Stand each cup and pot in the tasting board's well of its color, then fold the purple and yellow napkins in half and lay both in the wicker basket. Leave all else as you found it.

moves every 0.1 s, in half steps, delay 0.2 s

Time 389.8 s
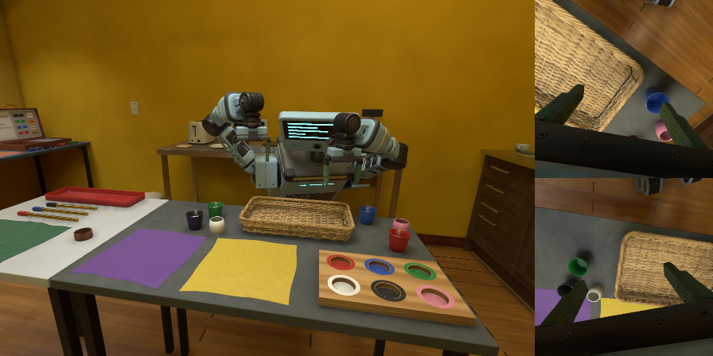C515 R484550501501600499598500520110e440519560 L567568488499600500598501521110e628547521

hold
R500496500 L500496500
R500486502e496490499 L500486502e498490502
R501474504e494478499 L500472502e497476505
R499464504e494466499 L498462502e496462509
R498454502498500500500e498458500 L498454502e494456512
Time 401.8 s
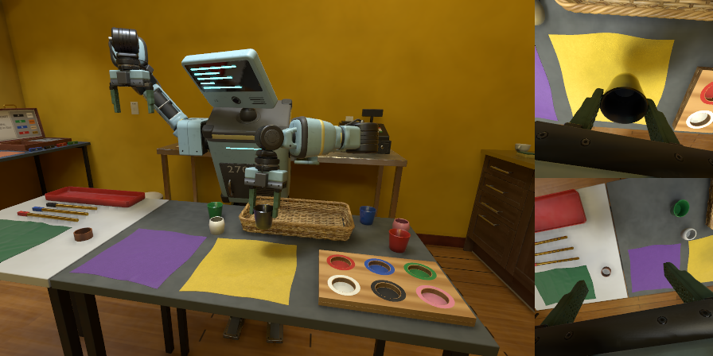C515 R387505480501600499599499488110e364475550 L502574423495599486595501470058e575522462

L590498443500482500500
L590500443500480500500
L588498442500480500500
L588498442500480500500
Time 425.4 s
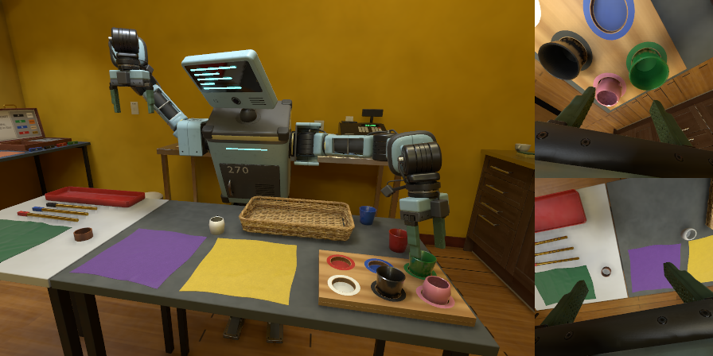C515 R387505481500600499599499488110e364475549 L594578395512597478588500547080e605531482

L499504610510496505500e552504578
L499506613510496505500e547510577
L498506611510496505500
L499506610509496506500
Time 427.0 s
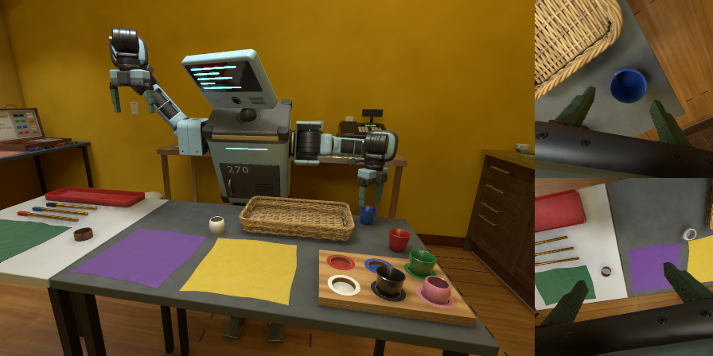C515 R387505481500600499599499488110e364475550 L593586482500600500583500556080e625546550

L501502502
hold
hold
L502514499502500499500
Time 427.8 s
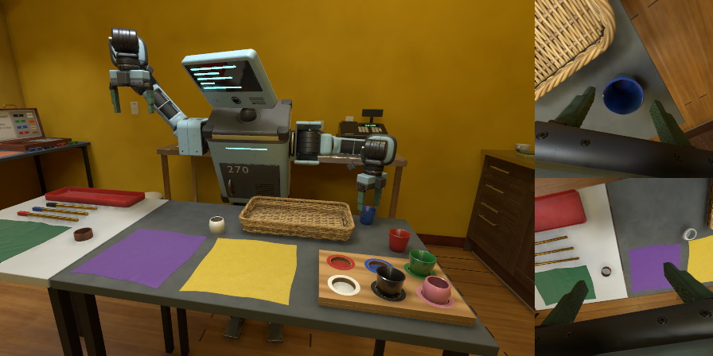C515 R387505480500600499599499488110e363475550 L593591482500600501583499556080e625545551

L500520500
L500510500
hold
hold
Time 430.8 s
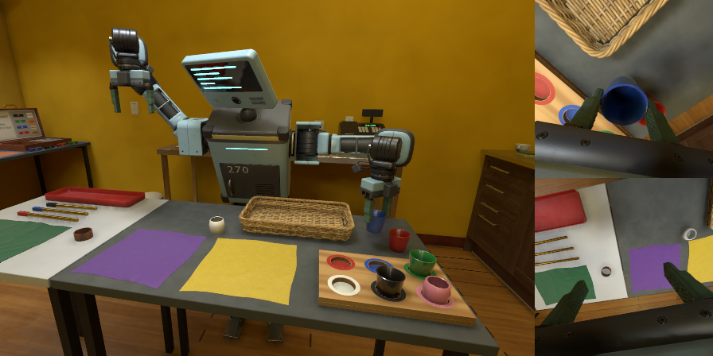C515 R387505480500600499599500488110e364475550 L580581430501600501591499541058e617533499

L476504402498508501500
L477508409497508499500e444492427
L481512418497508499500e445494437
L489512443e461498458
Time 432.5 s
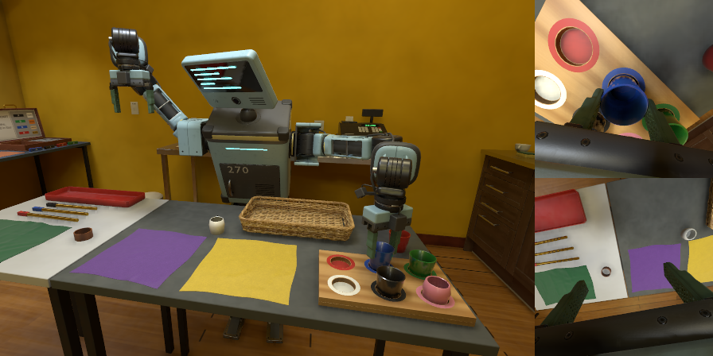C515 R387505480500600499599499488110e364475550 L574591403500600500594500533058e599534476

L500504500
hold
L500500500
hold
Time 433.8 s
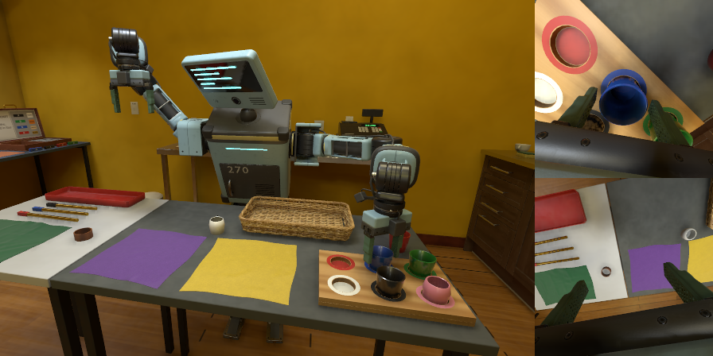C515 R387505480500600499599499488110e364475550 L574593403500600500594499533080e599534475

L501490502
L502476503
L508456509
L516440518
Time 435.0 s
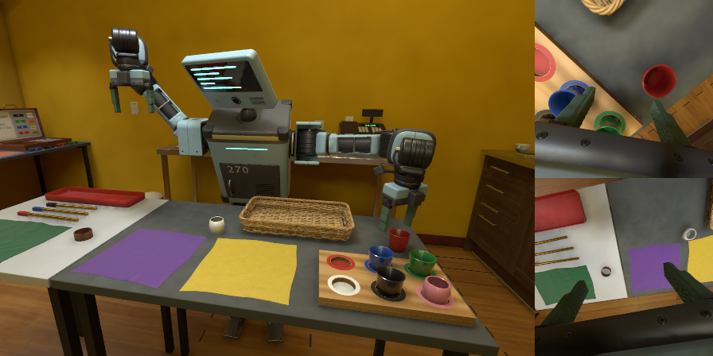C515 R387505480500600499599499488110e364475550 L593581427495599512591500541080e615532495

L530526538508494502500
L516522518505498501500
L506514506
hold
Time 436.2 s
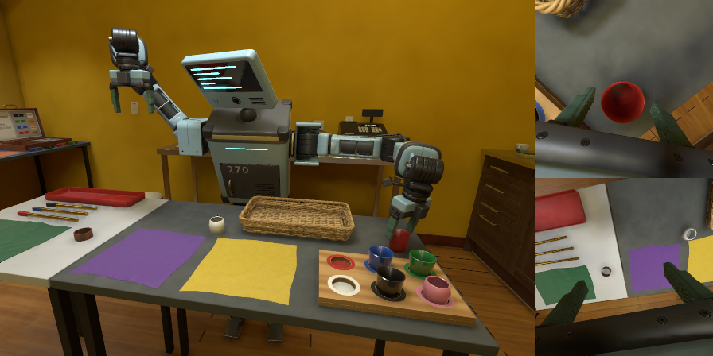C515 R387505480500600499599499488110e364475550 L600594436491598518589500545080e619537502

hold
hold
L500500500500500500473
hold
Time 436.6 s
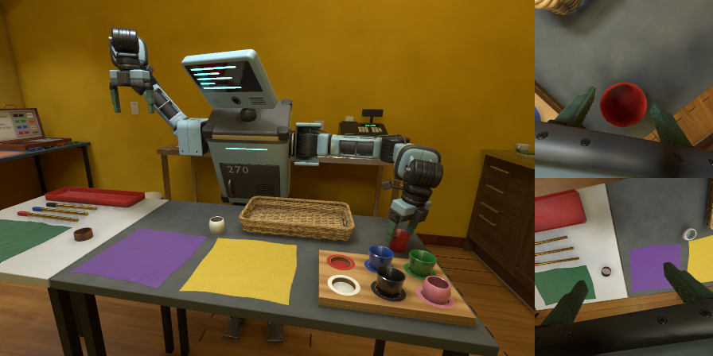C515 R387505480500600499599499488110e364475550 L600595436491598518589500545079e619537502

hold
hold
L500498500
L500486500500500500492
L497468499
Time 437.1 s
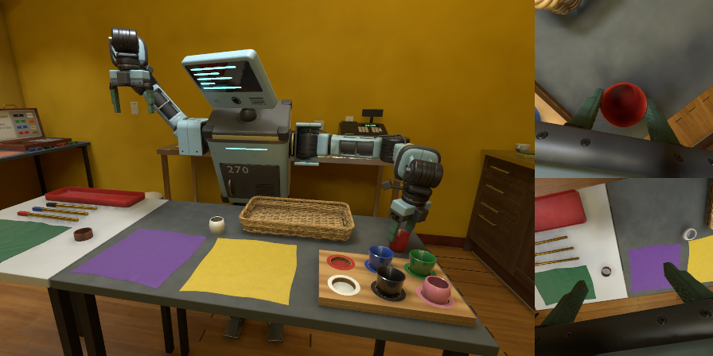C515 R387505480500600499599499488110e364475550 L600595436491598518589500545059e619537502

L489442493500506500500
L476420487500512500500
Re500500500 L452420475500516500500e480470463
L430434463500518500500
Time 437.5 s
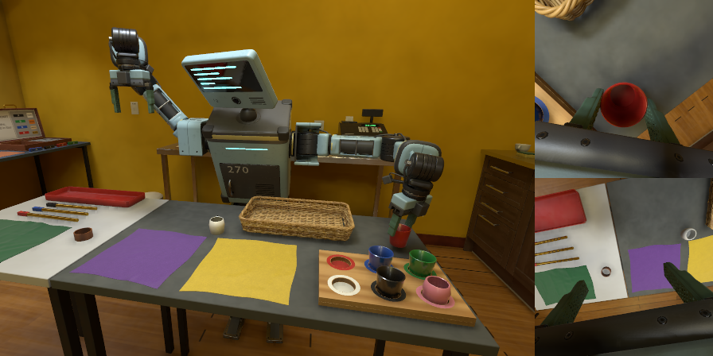C515 R387505481500600499599499488110e364475550 L599586435491598518590500543058e618535500

L415456453500518500500
L409480450500518500500
L403496449500518500500
L402502447500518500500
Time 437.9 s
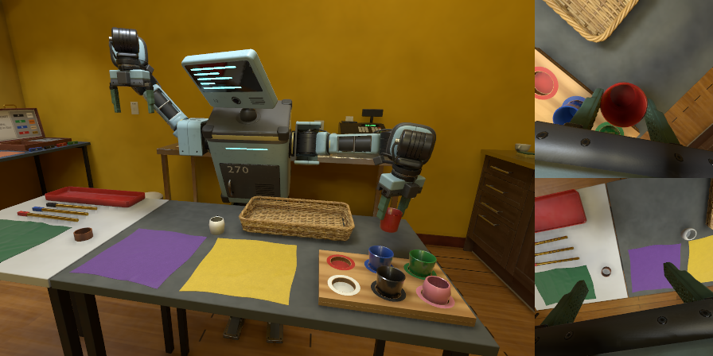C515 R387505480500600499599500488110e364475550 L583574427494598519595500531058e609529487

L402508447500518500500e432488434
L405516448500518500500
L416530455498516501500
L430544463498514501500
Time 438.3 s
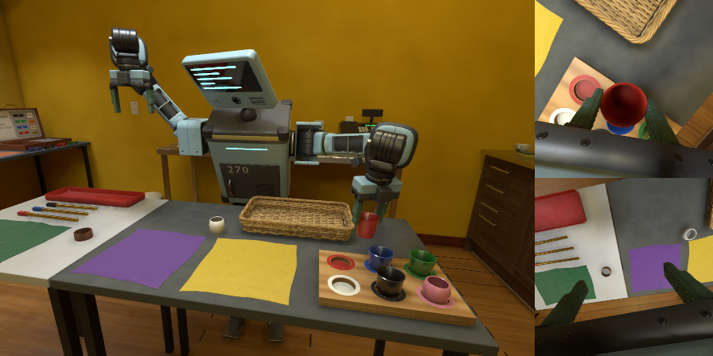C515 R387505480500600499599500488110e364475550 L560575414497598520599500515058e594527472

L459542476500510500500
L481532488
L496518498498502501500
hold
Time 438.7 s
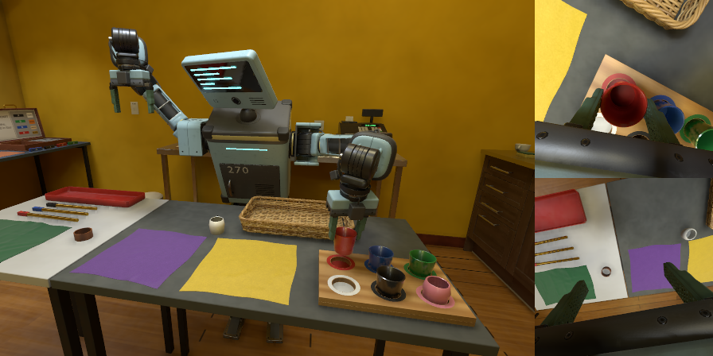C515 R387505480500600499599499488110e364475550 L550583408499598521600500508058e586531466

hold
hold
L500508500
L500516500
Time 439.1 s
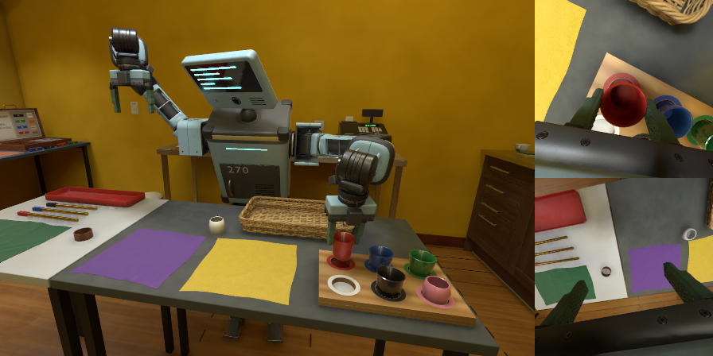C515 R387505480500600499599499488110e364475550 L549585408498598520600500507058e586531466

L500524500
L500526500
L500524500
L500522500
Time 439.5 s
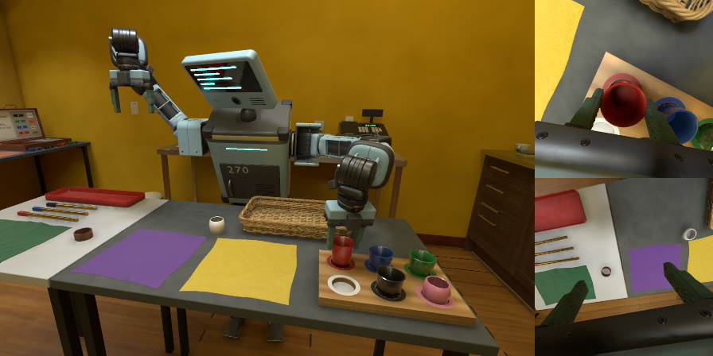C515 R387505480500600499599499488110e364475550 L549590408498598520600500507058e586533466

L500516500
L500510500
hold
hold
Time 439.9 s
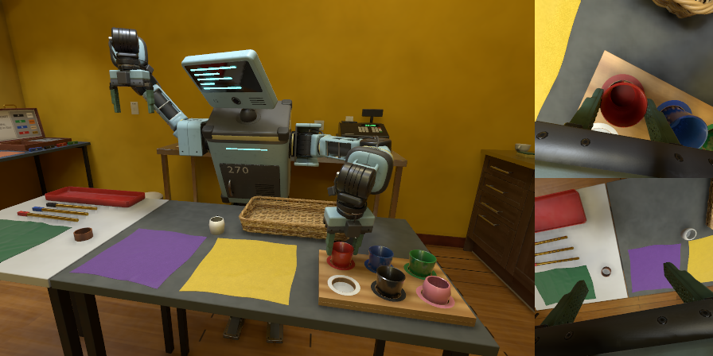C515 R387505481500600499599499488110e364475550 L549592408498598520600500507058e586535466

L500500500
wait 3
L500500500500500500522
hold
hold
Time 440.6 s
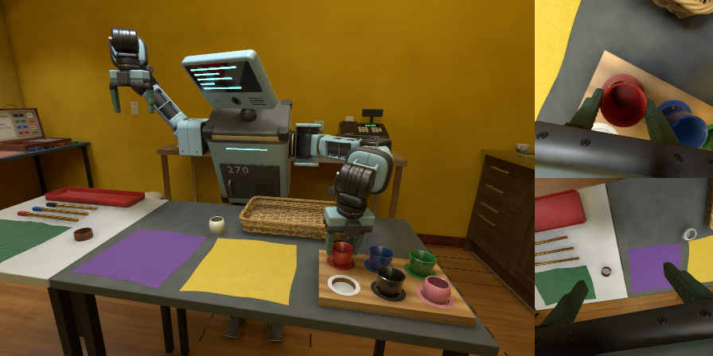C515 R387505480500600499599499488110e364475550 L549592408498598520600500507071e586535466

hold
hold
L500490500
L498476501
L486456508
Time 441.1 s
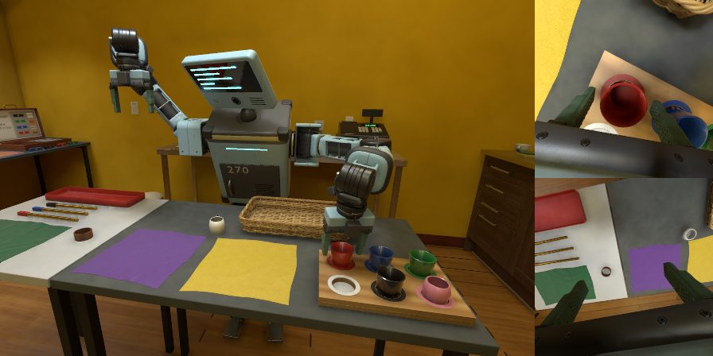C515 R387505480500600499599499488110e364475550 L549592409498598520600500507080e586534466

L469442519499504498500
L446446530497512499500
L425462543497520499500
L414480547496524500500
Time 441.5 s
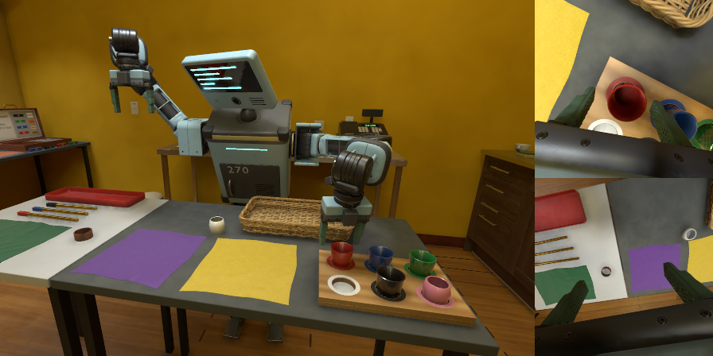C515 R387505481500600499599499488110e364475550 L543581412499598519600500504080e586530466

L411494550496526500500e481490488
L411502550496526500500e473492486
L407504552494528501500e466494483
L408502549494528501500e461494482
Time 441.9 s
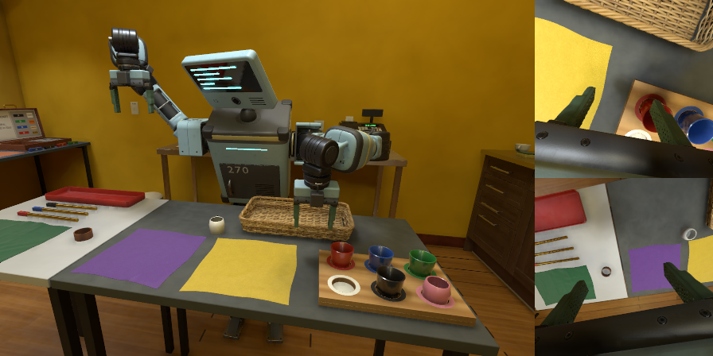C515 R387505480500600499599499488110e364475550 L524579423503599515599500485080e582528464

L408502549494526501500e455494480
L408502549495526503500e451494481
L407504552495526503500
L409504551497526502500
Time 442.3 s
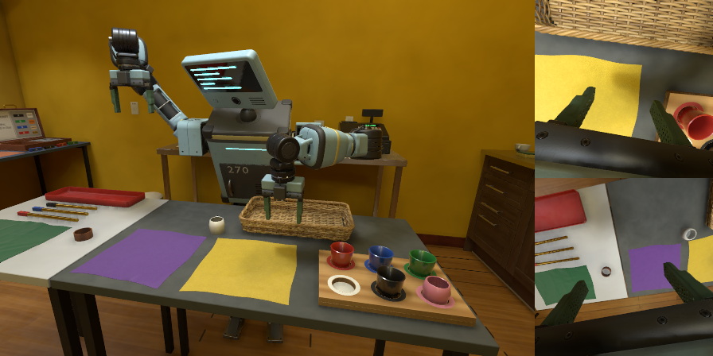C515 R387505480500600499599500488110e364475550 L506579432504599510595499467080e572526460

L406504550497526502500
L408504549495526503500
L408506549496528505500e429498487
L408510549496528505500e422496491
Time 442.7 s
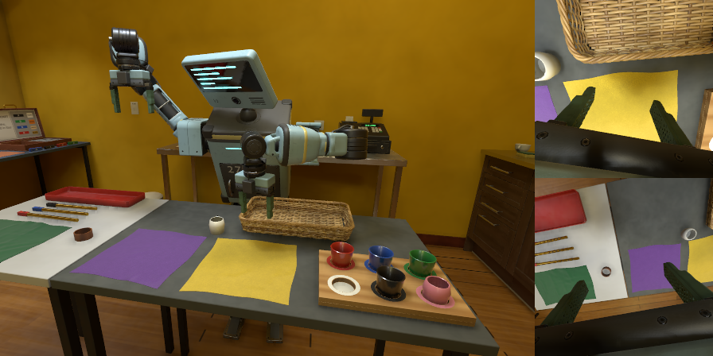C515 R387505480500600499599500488110e364475550 L486580443504600506586499449080e557526456

L408514549496526505500
L414520547495524503500
L423528542496522505500
L447530528498516504500
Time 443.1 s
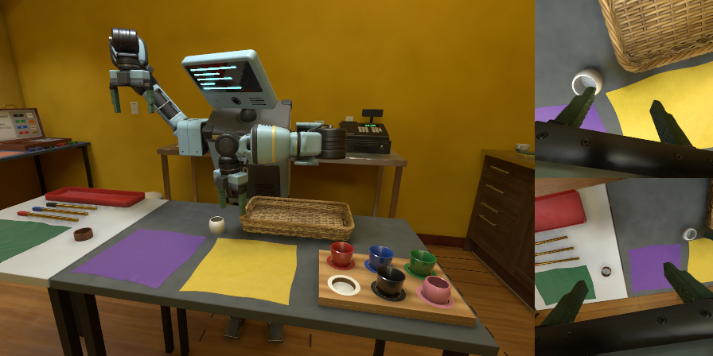C515 R387505481500600499599500488110e364475550 L466582454502600502574500433080e540526454

L473528514499510503500
L491518505
hold
hold
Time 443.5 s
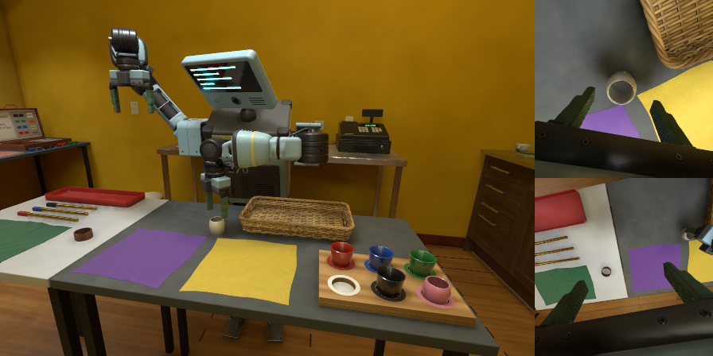C515 R387505480500600499599499488110e364475550 L457589459500600500567500426080e533530454

L500510500
L498520501
L498534501
L500542500
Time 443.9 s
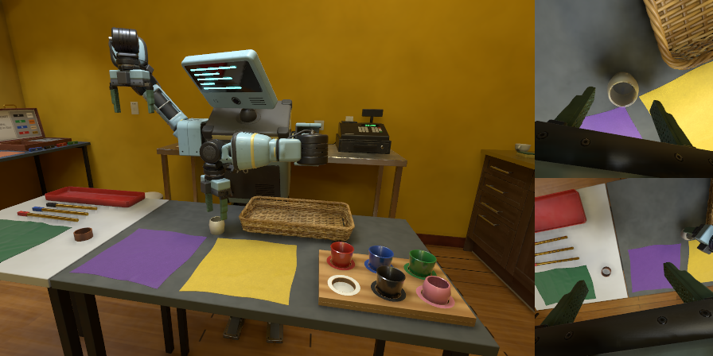C515 R387505481500600499599499488110e364475550 L457590459500600500567500426080e533531454

L502536499
L500524500
L500518500
L500516500
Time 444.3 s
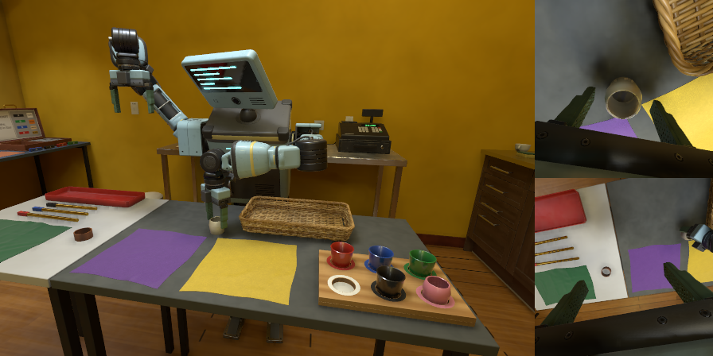C515 R387505480500600499599499488110e364475550 L456597459500600500567500426080e533535454

hold
L500502500
L500500500498502501468
hold
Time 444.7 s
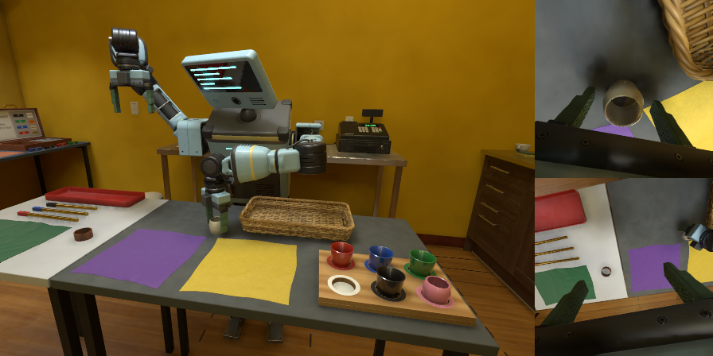C515 R387505480500600499599499488110e364475550 L456600459500600500567500426080e533536454

L500500500500500500500
hold
L500500500500500500491
hold
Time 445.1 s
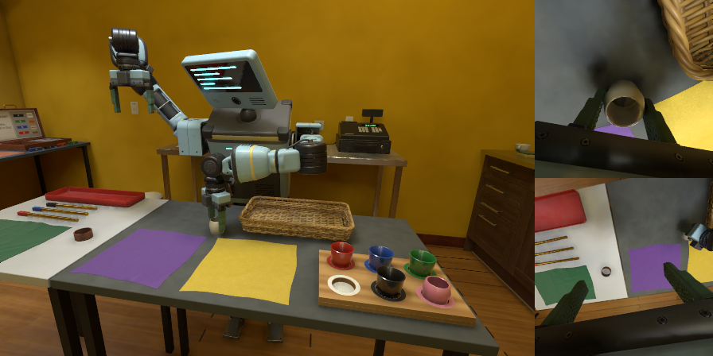C515 R387505480500600499599499488110e364475550 L456600459500600500566500425053e533536454

L500498500
L500486500
L502468499500498500500
L509442492500492500500e510464501
L522422482500488500500e524452502
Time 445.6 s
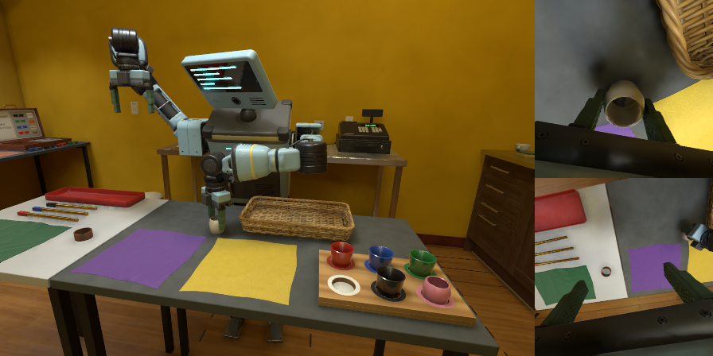C515 R387505480500600499599499488110e364475550 L457595459500600500567500426053e533535454

L540420466500484500500e543454502
L560432452502482499500
L573458439502482499500
L579478433500480500500
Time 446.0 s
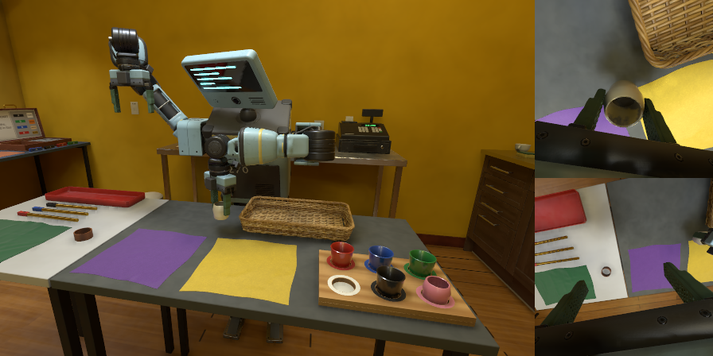C515 R387505481500600499599499488110e364475550 L465581453500600500575500433053e542526454

L584492430499480498500
L584496430499480498500
L585500427500480500500
L583500429500480500500e556502511
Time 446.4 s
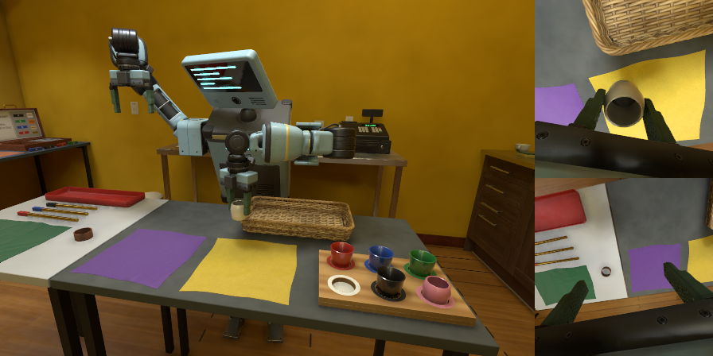C515 R387505480500600499599499488110e364475550 L482578438500600500584500445053e557526456

L584500430500482500500e549496515
L584500430500482500500
L584500430500480500500
L583498429499480498500
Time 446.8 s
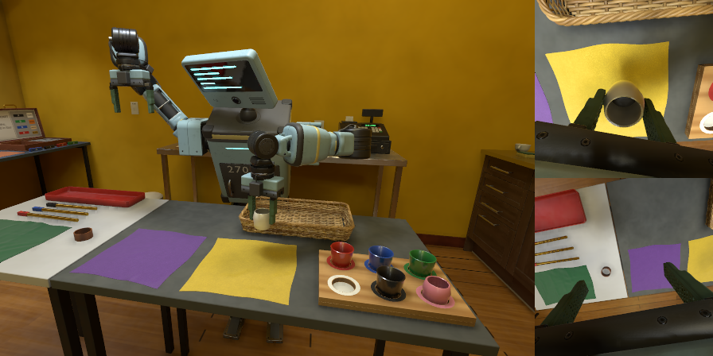C515 R387505480500600499599499488110e364475550 L503578421500600500591500459053e569526458

L583500429499480498500
L583500429500480500500
L584500430500480500500
L582502431497480499500
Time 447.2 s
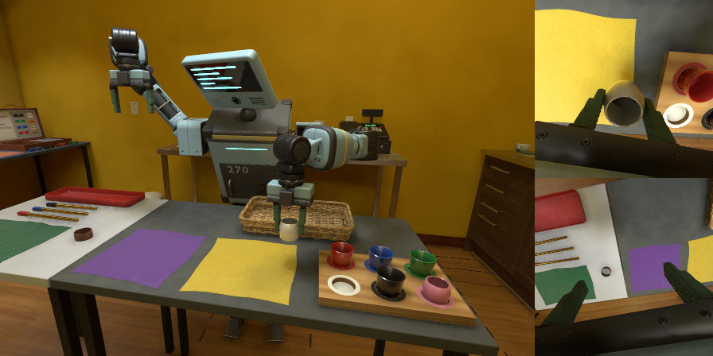C515 R387505480500600499599499488110e364475550 L519578407500600500596500472053e574528460

L581510430497482499500
L580516431500482500500
L570532439500482500500
L558544449499484498500
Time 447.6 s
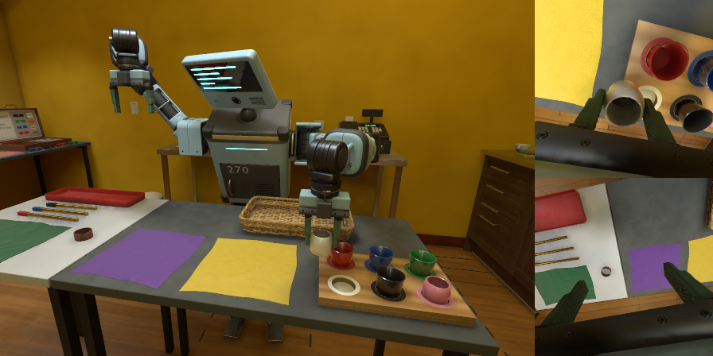C515 R387505480500600499599499488110e364475550 L539581390500600501599500487053e573530459

L535542469499490498500
L513534487
L502518496498498501500
L499506498
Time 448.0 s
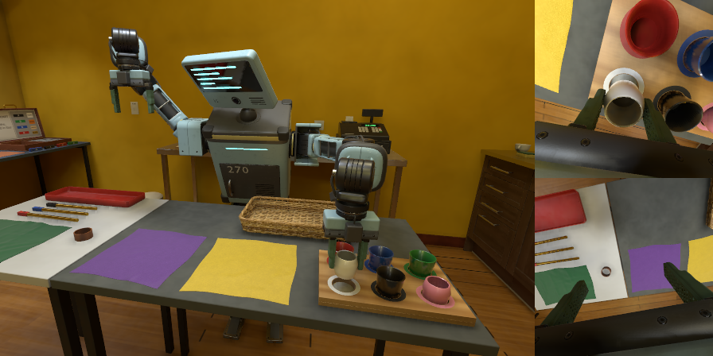C515 R387505480500600499599499488110e364475550 L546589385500600500600500494053e569534458

L499500498500500500500
L498500501
L498500501
L500506500
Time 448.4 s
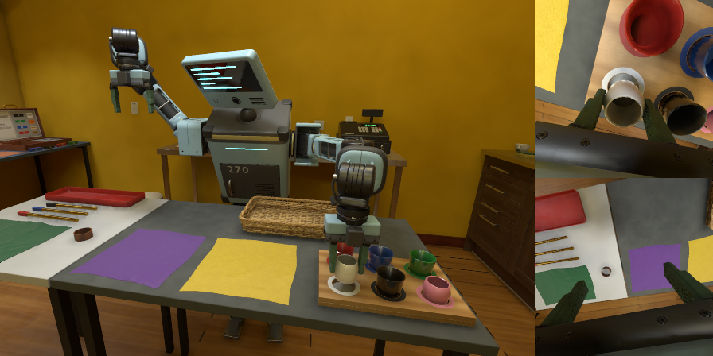C515 R387505480500600499599499488110e364475550 L546590384500600500600500494053e569535458

L500514500
L500522500
L500524500
L500526500
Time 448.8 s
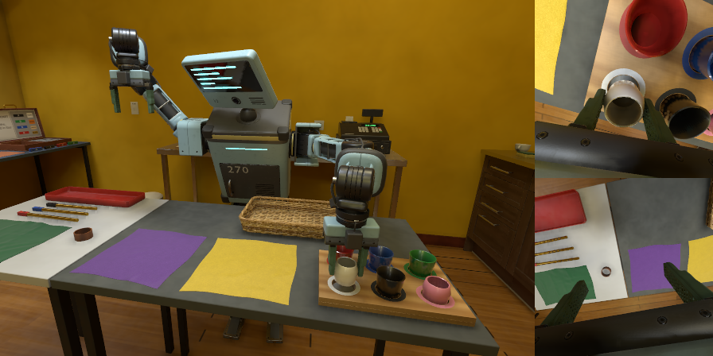C515 R387505480500600499599499488110e364475550 L546593384500600500600500494053e569536458

L498522501
L500516500
L500508500
L500504500
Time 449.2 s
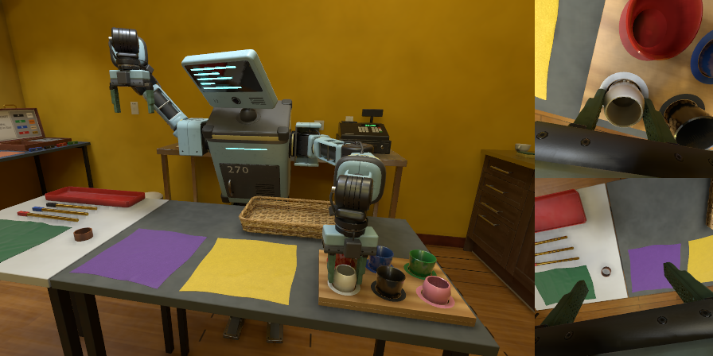C515 R387505480500600499599499488110e364475550 L546597384500600500600500494053e569538458

hold
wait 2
R494500501
R485502502499498498500
R474502507497496495500e486514516
